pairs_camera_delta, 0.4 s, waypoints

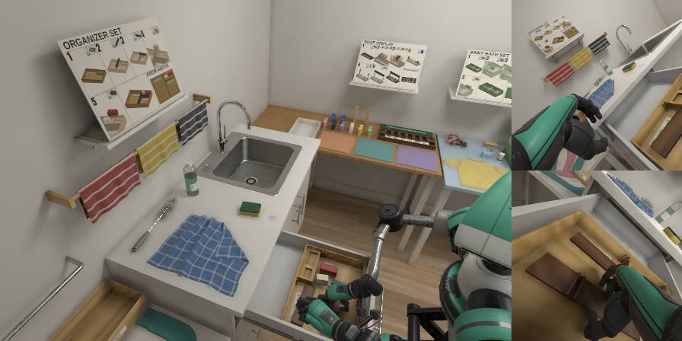R 310 551 1205, 0 80 60, -93 -22 30, 32, tips 15 15 108, 16 79 109, 6 43 74, -10 40 66, -21 39 59. L 164 454 945, -34 49 80, 59 78 -22, 35, tips 15 -22 124, 24 -71 126, 6 -72 126, -10 -40 66, -21 -39 59. Base. Camera 1164, 1 -81 -59

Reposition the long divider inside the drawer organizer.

R: position x=-1 y=+9 z=+7 rotation rx=+0.0 ry=-0.1 rz=+0.0 grip=-1 thumb thumb_x=+0 thumb_y=+0 thumb_z=+0 index index_x=+0 index_y=+0 index_z=+0 middle middle_x=+0 middle_y=+0 middle_z=+0 ring ring_x=+0 ring_y=+0 ring_z=+0 little little_x=+0 little_y=+0 little_z=+0 | L: position x=+0 y=+0 z=+0 grip=+1 thumb thumb_x=+0 thumb_y=+0 thumb_z=+0 index index_x=+0 index_y=-1 index_z=+1 middle middle_x=+0 middle_y=-1 middle_z=-1 ring ring_x=+0 ring_y=+0 ring_z=+0 little little_x=+0 little_y=+0 little_z=+0 | base forward=+0 left=+0 turn_left=+0.0
